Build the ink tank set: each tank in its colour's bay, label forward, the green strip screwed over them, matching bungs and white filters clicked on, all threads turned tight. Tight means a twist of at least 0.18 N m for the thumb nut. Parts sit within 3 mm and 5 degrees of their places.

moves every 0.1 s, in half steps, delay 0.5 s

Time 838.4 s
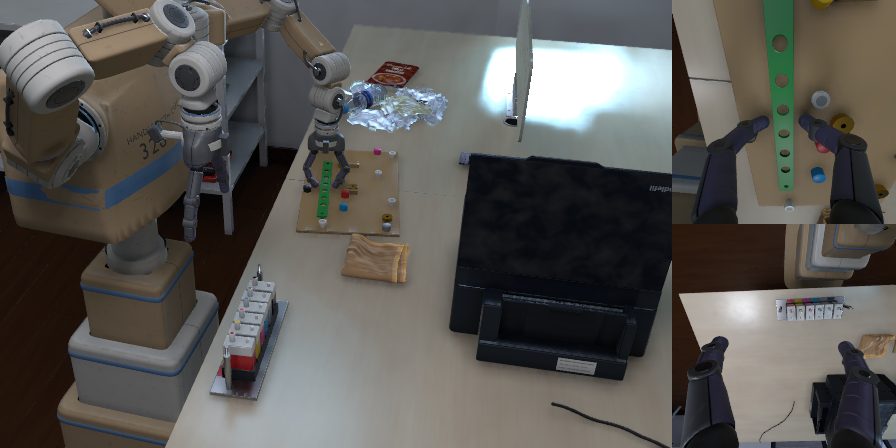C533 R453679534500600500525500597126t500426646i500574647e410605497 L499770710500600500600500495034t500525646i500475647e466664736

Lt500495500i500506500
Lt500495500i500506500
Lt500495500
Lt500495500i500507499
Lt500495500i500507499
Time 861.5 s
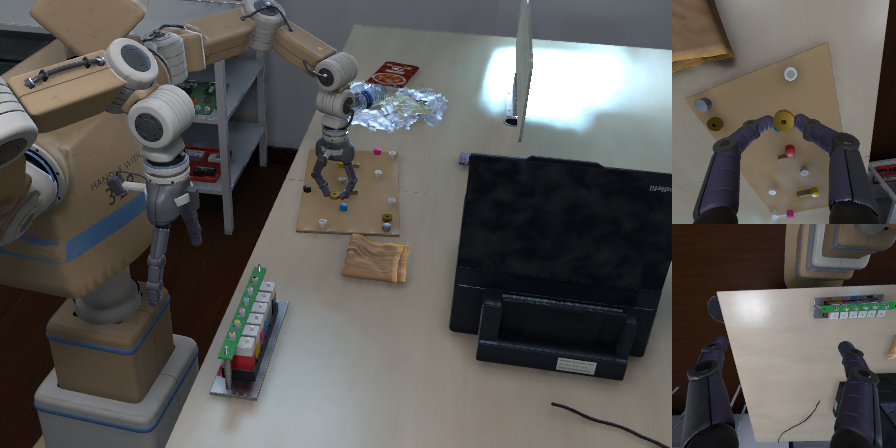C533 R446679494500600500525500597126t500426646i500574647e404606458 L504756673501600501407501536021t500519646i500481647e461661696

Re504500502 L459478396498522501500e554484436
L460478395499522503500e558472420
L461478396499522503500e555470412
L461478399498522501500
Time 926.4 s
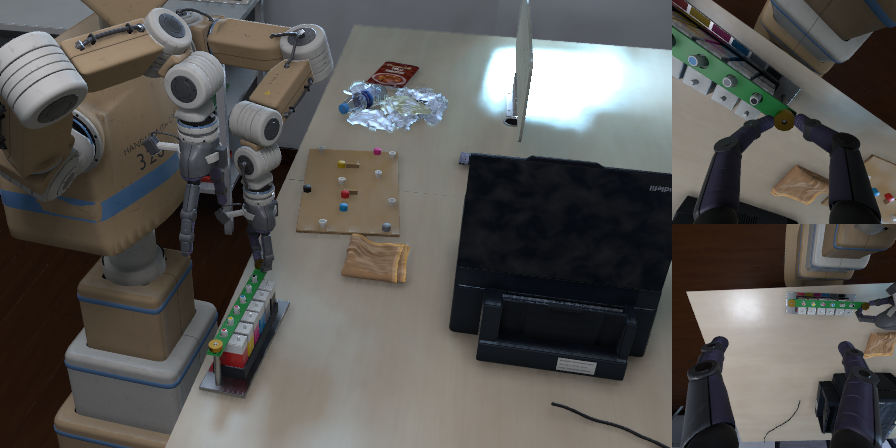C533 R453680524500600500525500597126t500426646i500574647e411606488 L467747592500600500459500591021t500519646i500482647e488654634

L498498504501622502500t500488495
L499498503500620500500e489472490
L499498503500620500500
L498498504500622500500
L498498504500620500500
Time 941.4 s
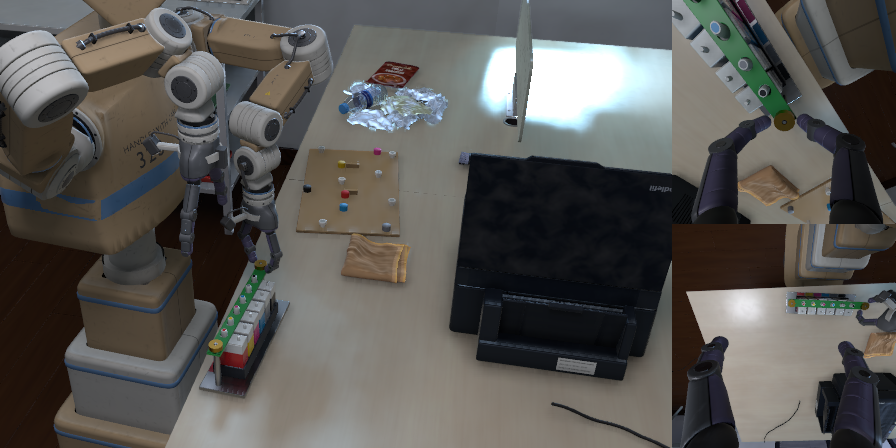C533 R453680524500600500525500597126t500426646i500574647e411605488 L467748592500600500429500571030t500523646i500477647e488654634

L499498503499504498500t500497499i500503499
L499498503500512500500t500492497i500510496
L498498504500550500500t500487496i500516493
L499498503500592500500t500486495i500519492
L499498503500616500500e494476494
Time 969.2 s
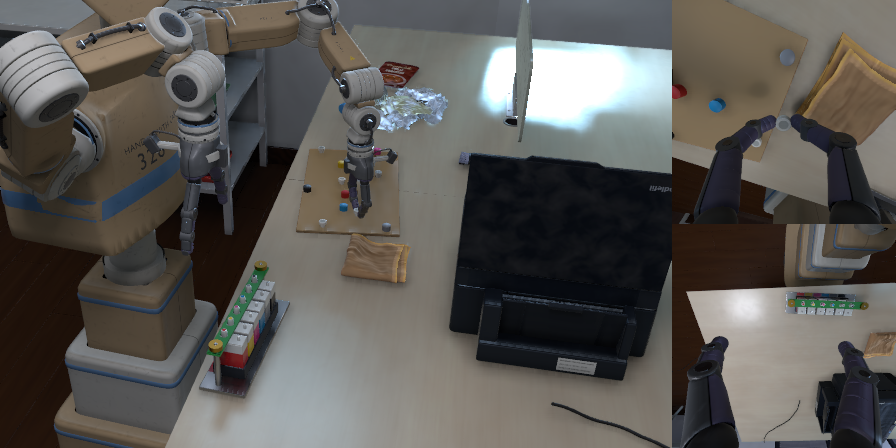C533 R453679525500600500525500597126t500426646i500574647e410606488 L517756656501600500531500405014t500515646i500484647e492658695

L437474414499544503500e505478416
L440474415500544500500e499478410
L439474413500544500500
L436474413500540500500
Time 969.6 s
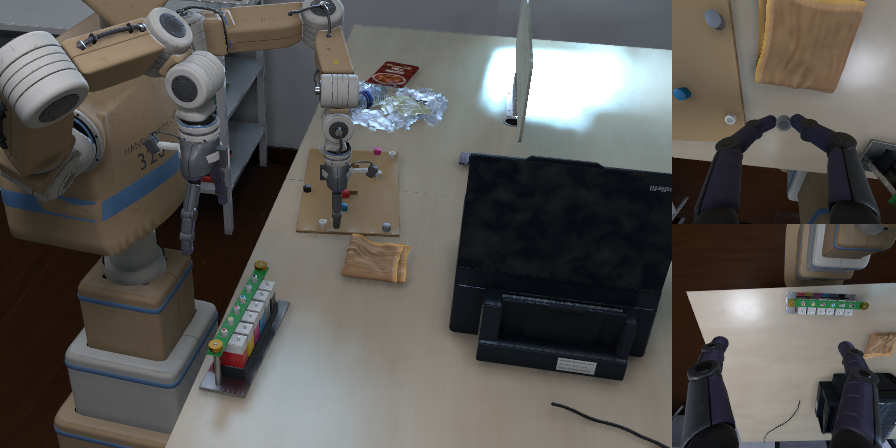C533 R453680525500600500525500597126t500426646i500574647e410606488 L504751638501600500497500400014t500515646i500484647e495655683

L437476414498536501500
L441482417498534501500
L441488417498532501500
L451496432500528500500
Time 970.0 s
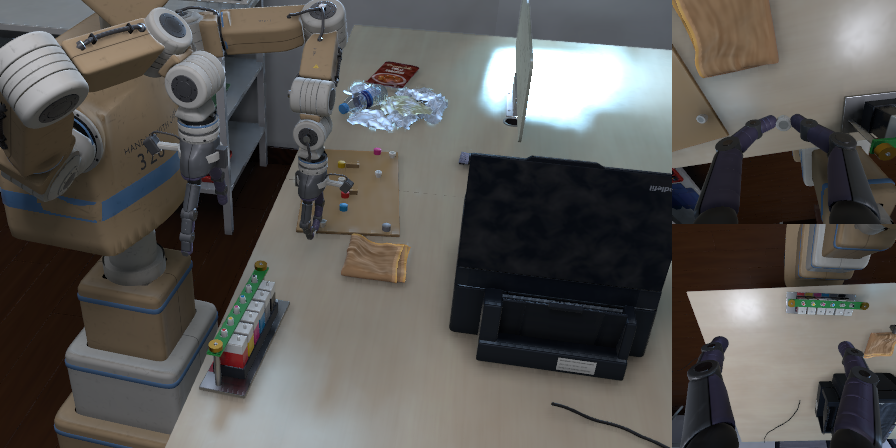C533 R453680524500600500525500597126t500426646i500574647e410606488 L491746619501600500464500407014t500515646i500484647e496651665

L460500450500524500500
L478500474498514501500
hold
hold
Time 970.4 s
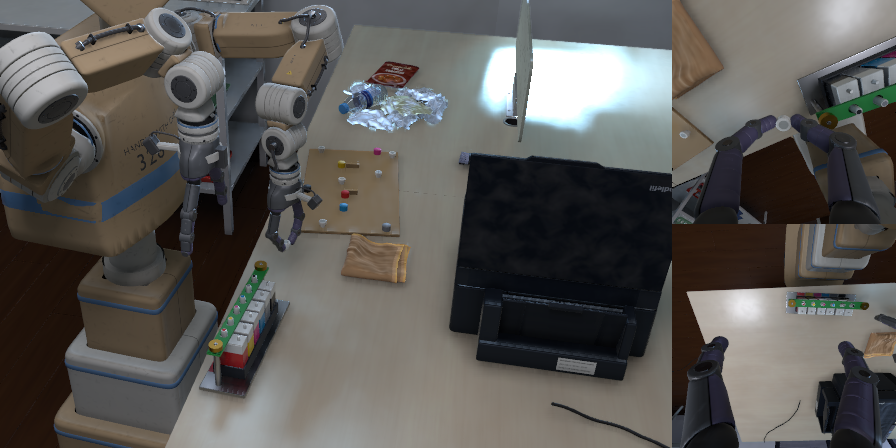C533 R453680524500600500525500597126t500426646i500574647e410606488 L478742600500600500439500421014t500515646i500484647e492649646

hold
hold
hold
hold
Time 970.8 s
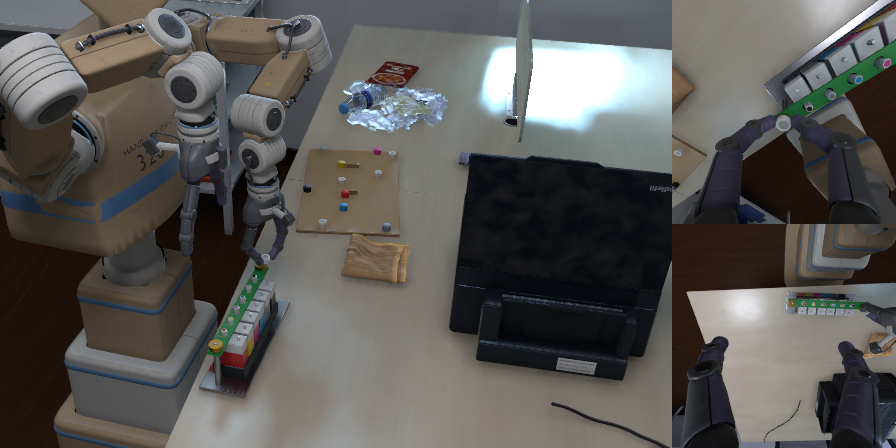C533 R453680524500600500525500597126t500426646i500574647e411606488 L470742589500600501427501432014t500515646i500484647e487649633

L501498504
hold
hold
hold
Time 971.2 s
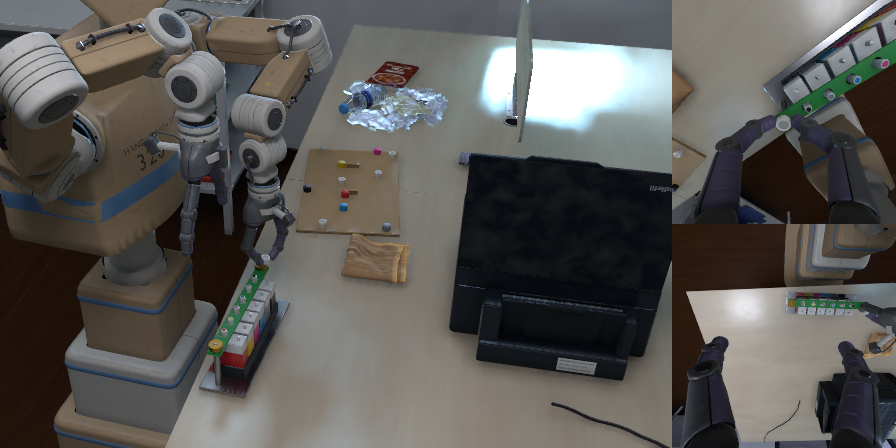C533 R453680524500600500525500597126t500426646i500574647e410606488 L470742589500600500427500432014t500515646i500484647e487649634

B500497500
B501487500
B502473500
B503459500
B503448499
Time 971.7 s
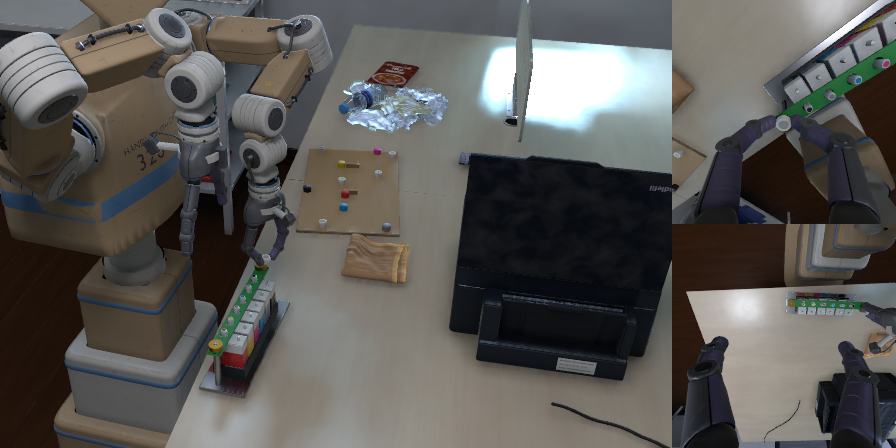C533 R453680524500600500525500597126t500426646i500574647e410606488 L470742589500600500427500432014t500515646i500484647e487649634

B504442499
B504439499
B504440500
B503447500
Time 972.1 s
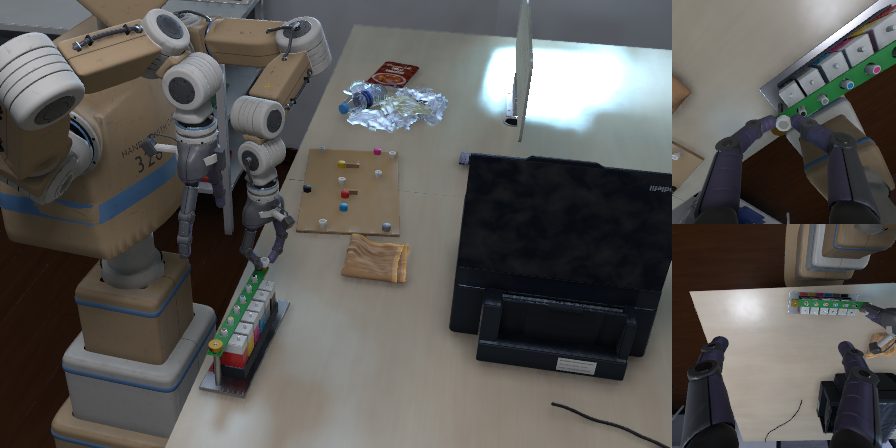C533 R452679520500600500525500597126t500426646i500574647e409606483 L470742585500600499427499432014t500515646i500484647e486649628

B503456499
B502468499
B501484500
hold
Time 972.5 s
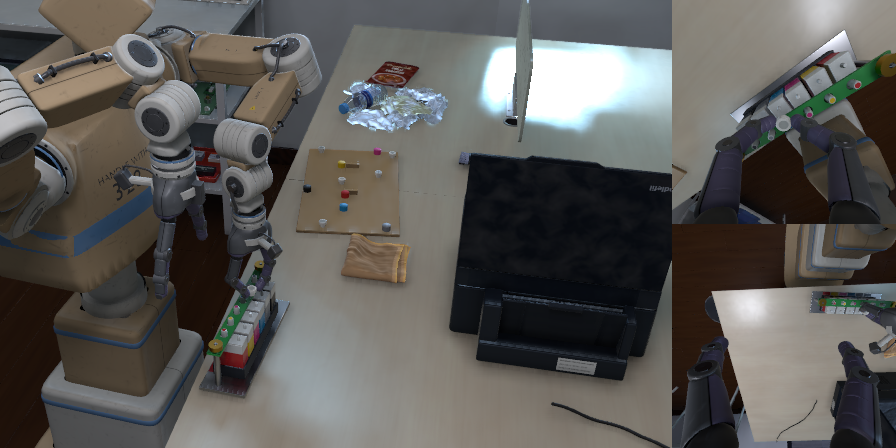C533 R447680495500600500525500597126t500426646i500574647e405606459 L465742560500600500427500432014t500515646i500484647e482649605

hold
hold
hold
hold
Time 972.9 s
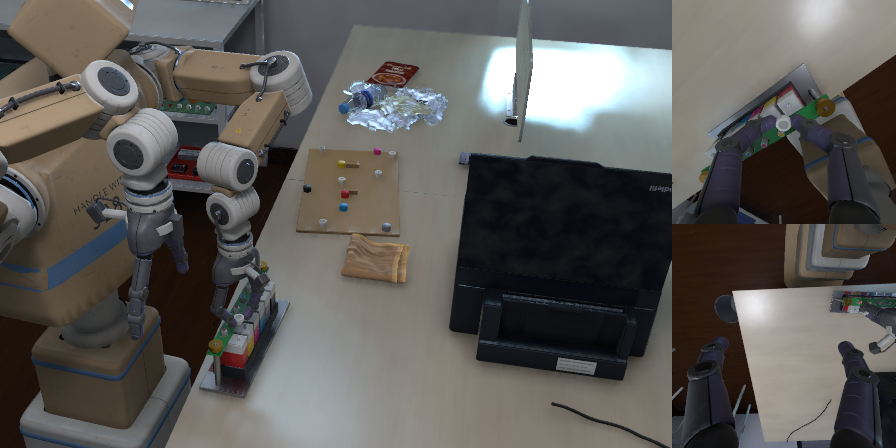C533 R443680476500600501525499597126t500426646i500574647e401606441 L461742541500600500427500432014t500515646i500484647e479649587

hold
hold
hold
hold
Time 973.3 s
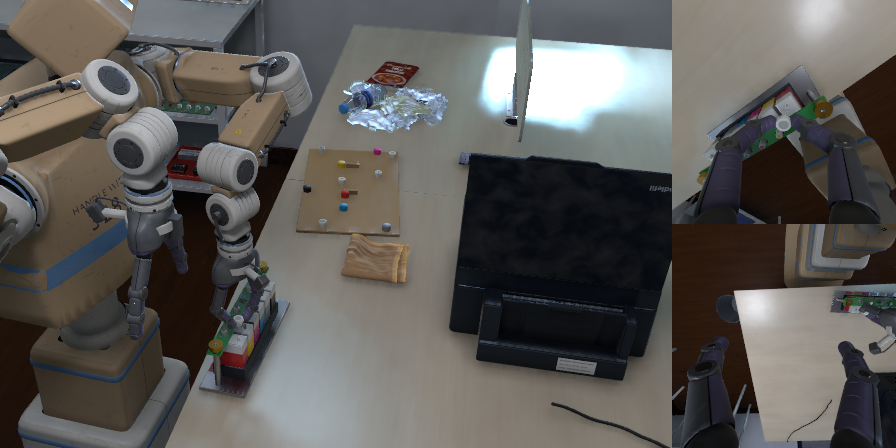C533 R444679477500600500525500597126t500426646i500574647e401606440 L461742541500600500427500432014t500515646i500484647e478649585

hold
hold
hold
hold
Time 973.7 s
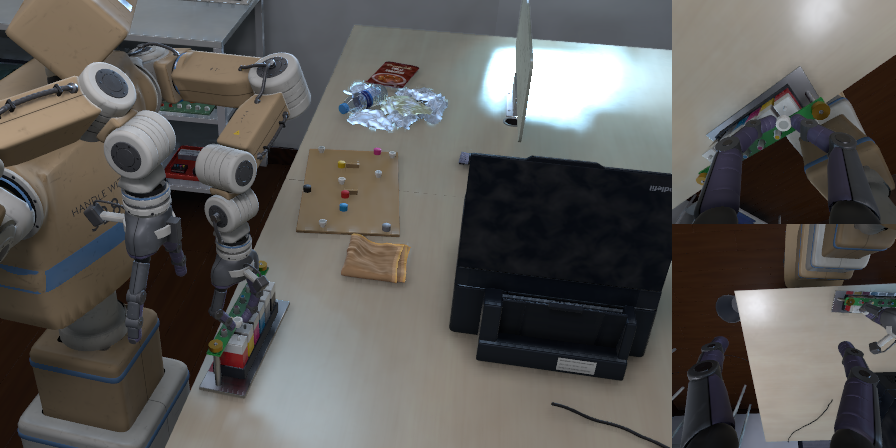C533 R443680476500600500525500597126t500426646i500574647e401606440 L461742540500600500427500432014t500515646i500484647e478649585

L499500498
L500502493
L499508496
L498514501
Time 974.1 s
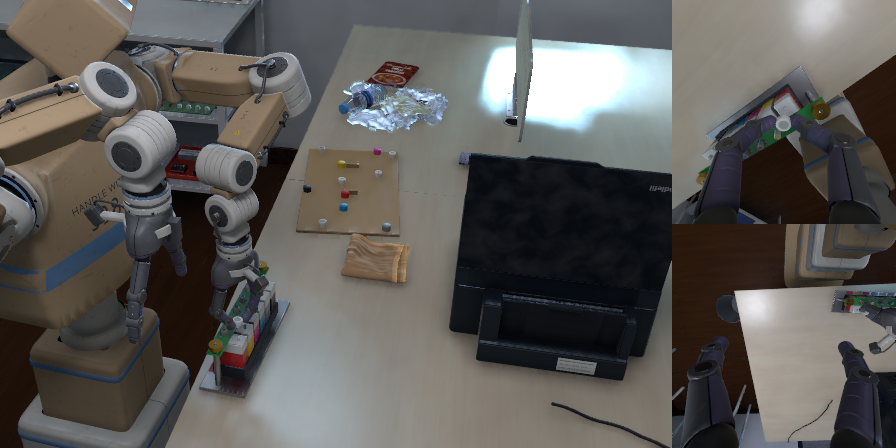C533 R443680476500600500525500597126t500426646i500574647e401606440 L461742540500600500427500432014t500515646i500484647e478649585

L499516503
L499514503
L497514502
L497512502
L498510501
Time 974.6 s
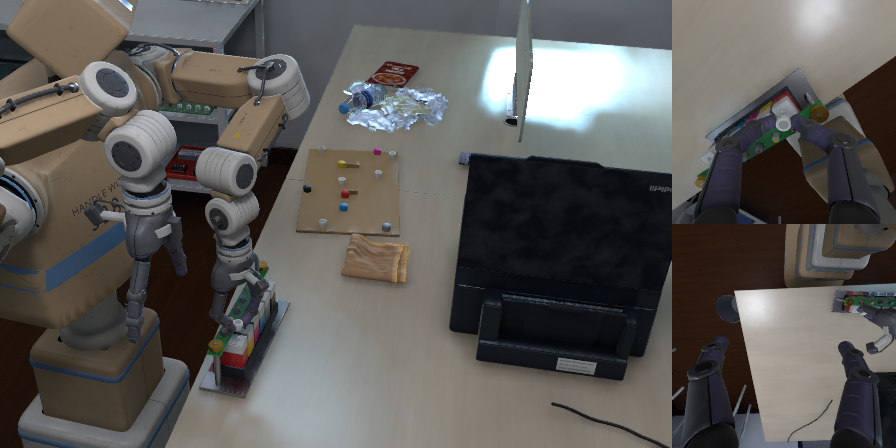C533 R443680476500600500525500597126t500426646i500574647e401606440 L461743539500600500427500432014t500515646i500484647e478650584

L499508503
hold
hold
hold
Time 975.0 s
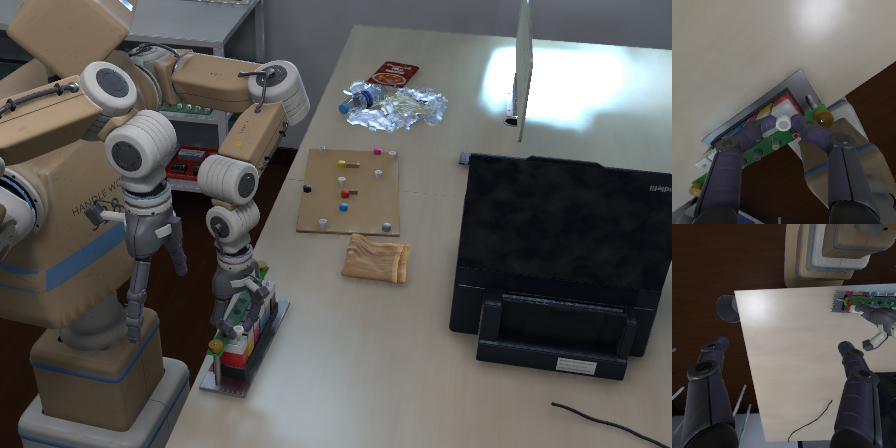C533 R443680476500600500525500597126t500426646i500574647e401606440 L461747539500600500427500432014t500515646i500484647e478652583

L498498501500498500500t500499500i500503499
Lt500501500i500501500
L498498504500498500500t500502500i500498500
L499494506500496500500t500504500i500495500
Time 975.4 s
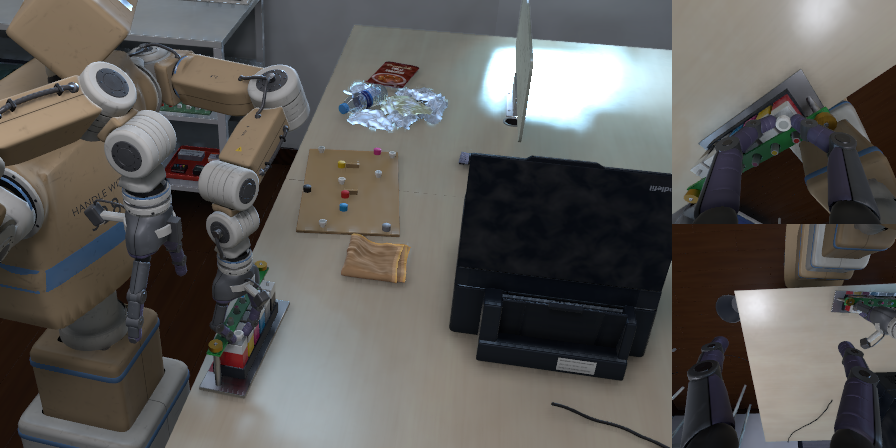C533 R443680476500600500525500597126t500426646i500574647e401606440 L461749539500600500427500432014t500515646i500484647e478654583

L500472512500494500500t500504500i500495500
L505452526499492498500t500504500
L515460557499486498500
L523478587500478500500e529472577
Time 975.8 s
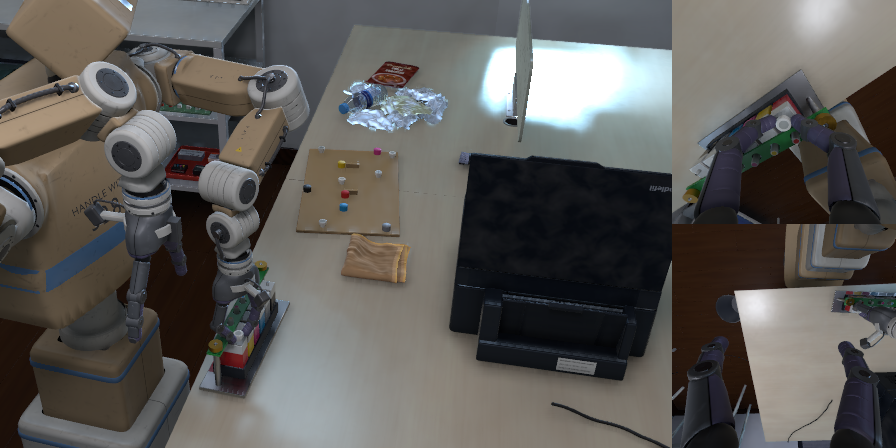C533 R443680476500600500525500597126t500426646i500574647e401606440 L461749539500600500427500431015t500516646i500484647e478654583

L527490604501472502500e528470591
L528496606501470502500
L527498604501466502500
L527498604500462500500
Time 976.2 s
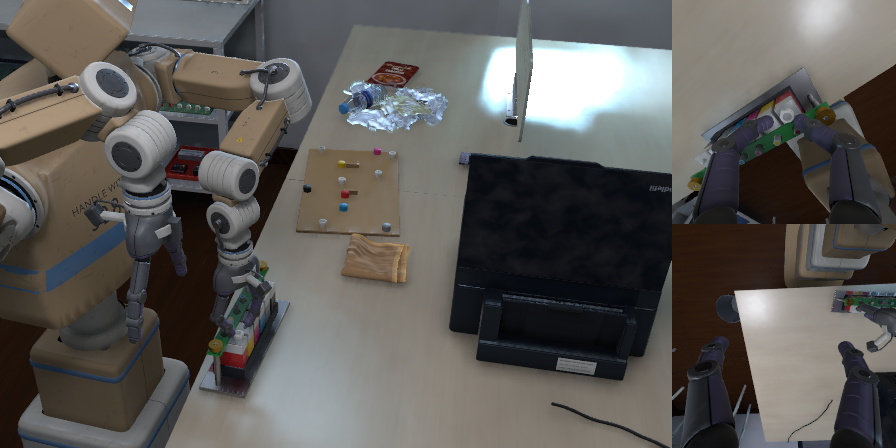C533 R443680476500600500525500597126t500426646i500574647e401606440 L462744541500600500430500428024t500520646i500480647e479651586

L529498607502460499500
L528500606503458501500
L527502604501456502500e485500610
L526504602500456500500
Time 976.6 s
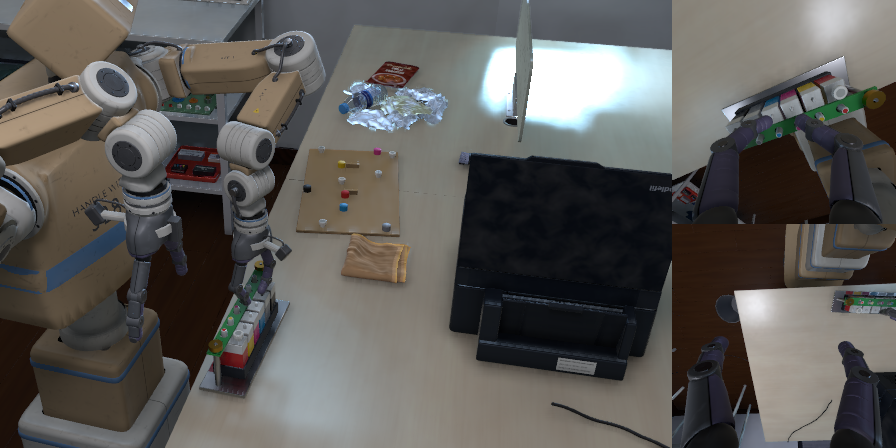C533 R444680476500600500525500597126t500426646i500574647e401606440 L468741561500600499445500416026t500522646i500479647e485646605

L528512601502456499500
L528522601502454499500
L527526600502454499500
L526528602502454499500
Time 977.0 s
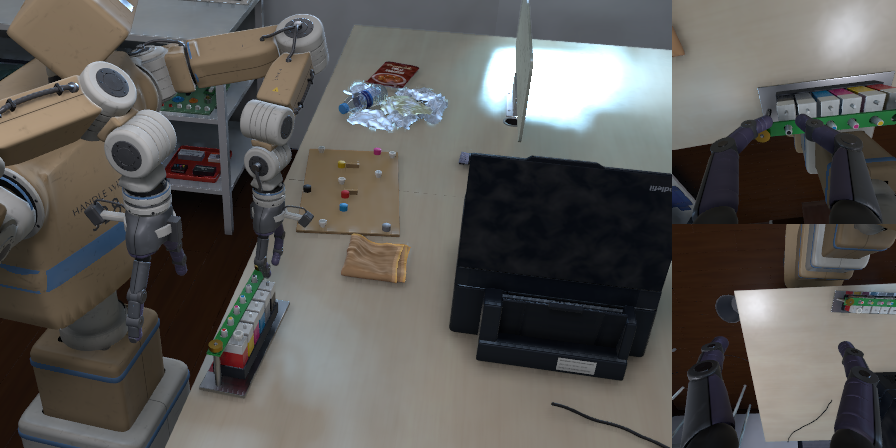C533 R443680476500600500525500597126t500426646i500574647e401606440 L474742584500600500472500404026t500522646i500479647e486646629

L528530601500454500500
L527530600500454500500
L527528600502456499500
L527528600502458499500
